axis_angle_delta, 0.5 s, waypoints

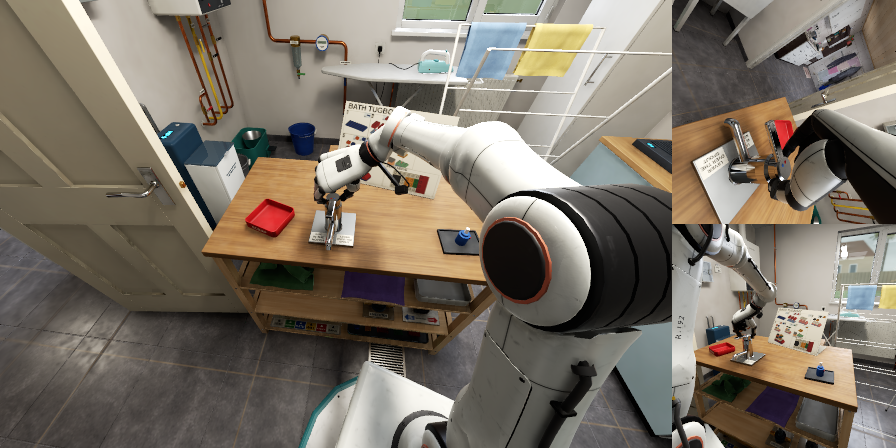R 519 420 148, 33 26 -91, -61 79 0, 23, tips 21 35 176, 22 97 178, 9 62 105, -14 57 93, -30 55 85. Base. Camera 14 190 647, 61 27 -74, 40 -92 0

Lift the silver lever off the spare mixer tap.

position: 0.0 0.0 0.0; gripper: 0.5; thumb: 0.4 3.7 -1.1; index: 0.5 -3.7 -1.2; middle: 0.0 0.0 -0.9; ring: 0.0 0.1 -0.8; little: 0.1 0.1 -0.6
base: 0.0 0.0 0.0
